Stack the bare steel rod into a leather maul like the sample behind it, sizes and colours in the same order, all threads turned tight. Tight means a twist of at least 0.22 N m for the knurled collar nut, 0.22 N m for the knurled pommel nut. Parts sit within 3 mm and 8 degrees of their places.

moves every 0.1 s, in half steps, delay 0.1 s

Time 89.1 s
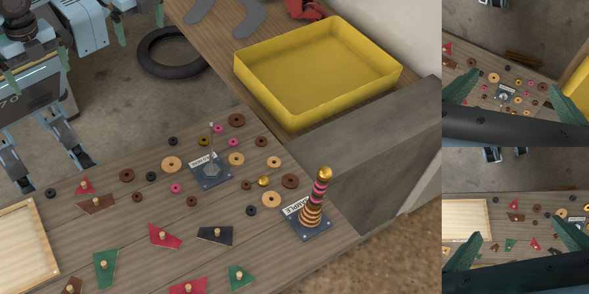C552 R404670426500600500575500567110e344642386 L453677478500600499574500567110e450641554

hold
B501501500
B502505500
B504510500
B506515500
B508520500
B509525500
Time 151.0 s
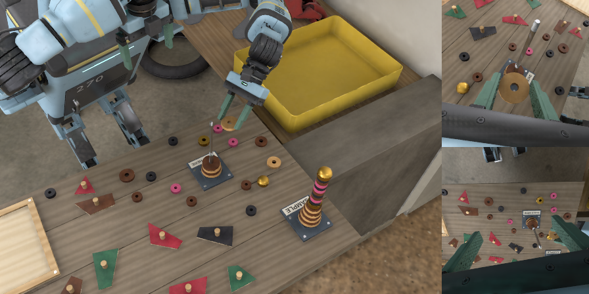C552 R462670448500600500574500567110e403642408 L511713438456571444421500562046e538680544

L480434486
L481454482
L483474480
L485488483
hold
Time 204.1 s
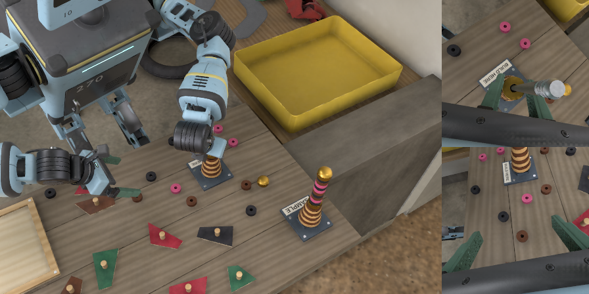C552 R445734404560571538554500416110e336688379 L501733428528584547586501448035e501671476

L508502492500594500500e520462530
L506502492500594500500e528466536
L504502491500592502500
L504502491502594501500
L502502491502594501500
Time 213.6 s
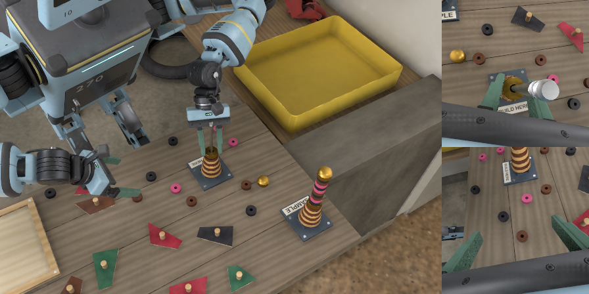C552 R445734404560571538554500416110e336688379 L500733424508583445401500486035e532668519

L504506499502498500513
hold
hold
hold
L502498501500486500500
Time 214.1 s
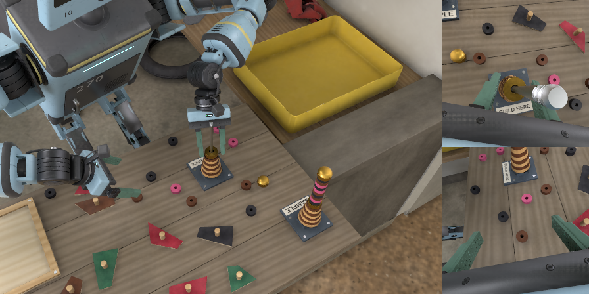C552 R446734404560571538554500416110e336688379 L500734424508584446401500485048e531668518

L504492501500462500500e482476476
L504492501500434498500e478488454
L506494501498410499500e471498431
L507498502498396499500
L507498504498392499500
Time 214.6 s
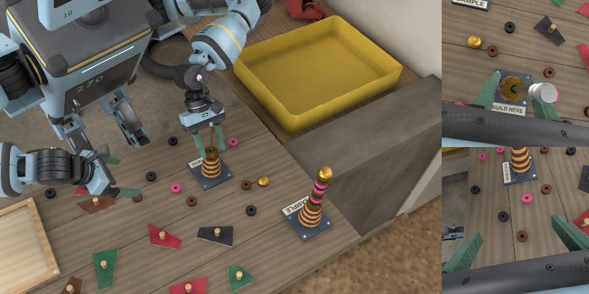C552 R446734404560571538554500416110e336688379 L502733424535584458423500436048e524666504

L504500507498392499500e439496412
L502500508498392499500e437498421
L502498508500390498500e437500429
L500498508498390500500e445512437
L498500509498392499500e454524446
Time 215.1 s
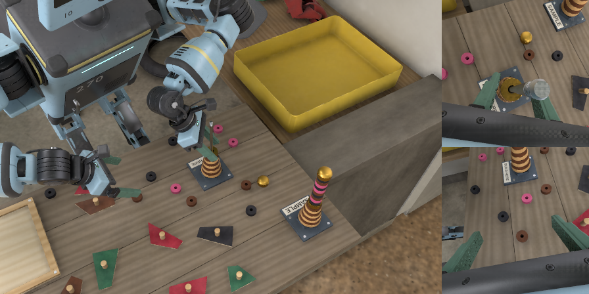C552 R446734404560571538554500416110e336688379 L502733426554584507513500401048e508666484

L496502509498394499500e471544456
L496500507498394499500e479548464
L495500505498392499500
L493500504498392499500
L493502504498394500500e497530488
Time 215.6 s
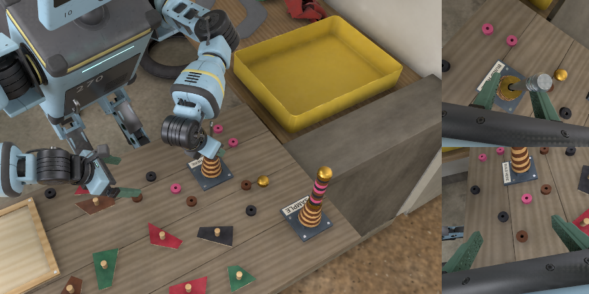C552 R446734404560571538554500416110e336688379 L501733428523584549591500458048e502678475

L492502502498394499500e509520502
L492500500498392499500e526518512
L493502498498392499500e545514530
L493502498500392498500
L493500496500394498500
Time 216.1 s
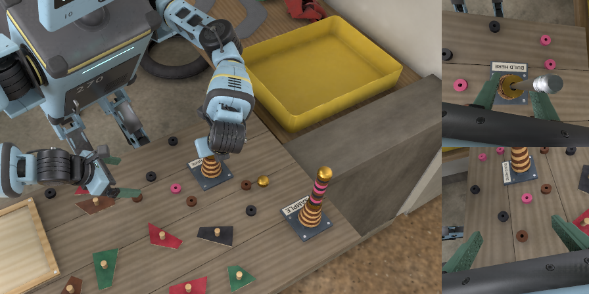C552 R446734404560571538554500416110e336688379 L499733428471584546584500554048e511682481

L495502495498392500500e572482583
L496502493498392499500
L496502493498390499500
L496502493498392499500e552468601
L501500494498392499500e536454596
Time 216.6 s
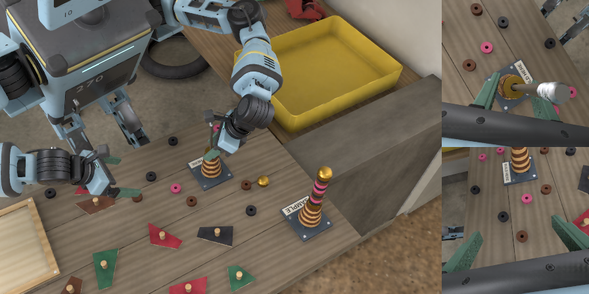C552 R446734404560571538554500416110e336688379 L498733426446584500500500600048e528676504

L502500493498404499500e524464581
L503500495498422500500
L501500496498448500500
L501498498500476500500
hold
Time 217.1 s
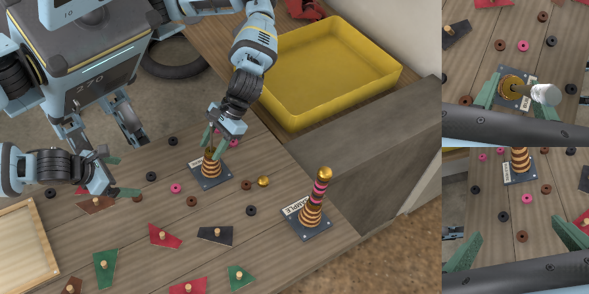C552 R446734404560571538554500416110e336689379 L498733424459584465436501577048e531668518

hold
hold
L500500500500500500477
hold
hold
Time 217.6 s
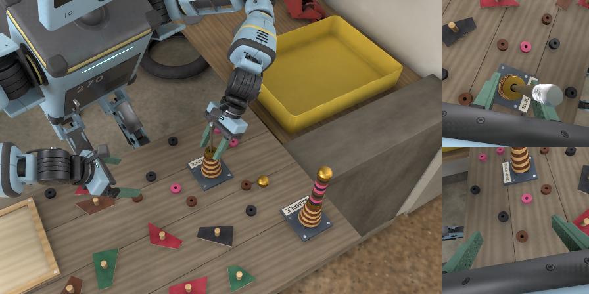C552 R446734404560571538554500416110e336688379 L498733424459584465435500576036e531668518

hold
L500502500500512500490
L498504500500532500490
L499506502500556500500
L499508504500578502500
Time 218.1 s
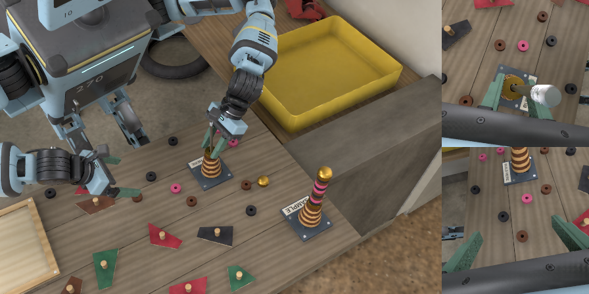C552 R445734404560571538554500416110e336688379 L498733425454584471448500585035e532673514

L499508506502590501500
L499508506502594500500e464530412
L499508506502596500500e451520411
L502508508500596500500
L504506507502594500500
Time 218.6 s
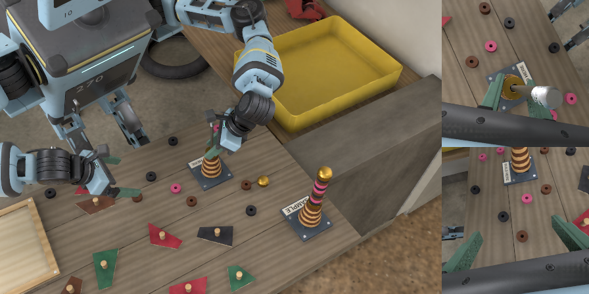C552 R445734404560571538554500416110e336688379 L498733427448584515528500596035e522681493

L505506505502594500500
L507506504502596500500e433506430
L509504504502596500500
L511504501502596500500
Re500502500 L511504501502594500500e452470471
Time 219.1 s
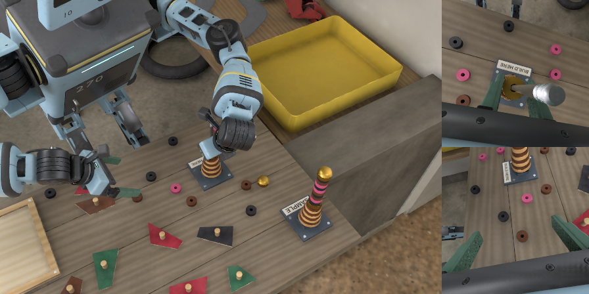C552 R445734404560571538554500416110e336688379 L499734428477584550591501541035e506683476

L512504499500594498500e461450483
L512504499500596498500e478456495
L512504497501596498500e491466504
L513504495502596500500e501464514
L513504493502594500500e509464520
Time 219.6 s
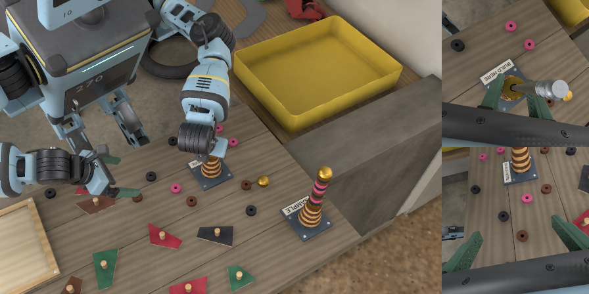C552 R445734404560571538554500416110e336689379 L501734428524584549590500456035e501672476

L510504491500594500500e517464527
L508504492500594500500e525464535
L506504490500596500500
L504504491500596502500
L502506491502594501500
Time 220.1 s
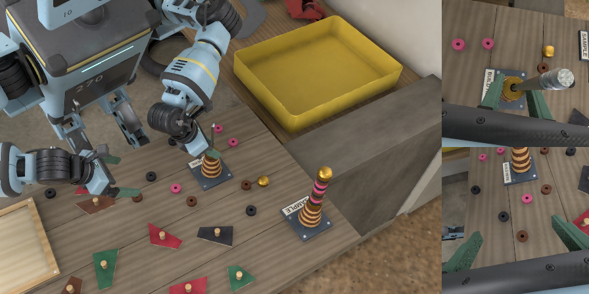C552 R445734404560571538554500416110e336689379 L502734426553584513524500403035e508664485

L502506491502594501500
L500506492502594501500
L498506492502596501500
L497508495502596500500e551504574
L495508495502596500500
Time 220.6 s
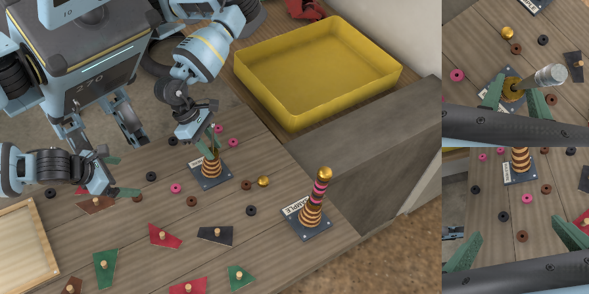C552 R445734404560571538554500416110e336689379 L502734424544584468441499419035e522663503

L495508497504594501500
L497508497504584501500
L498508499502570500500
L500508498501546498500
hold
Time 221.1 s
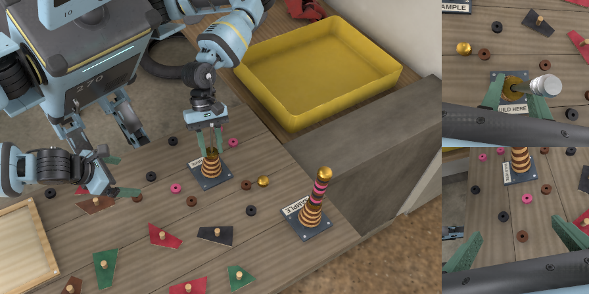C552 R445734404560571538554500416110e336689379 L500734424511584446402500480035e531668518

L504506499500504500500
hold
hold
L502508500502500500513
hold
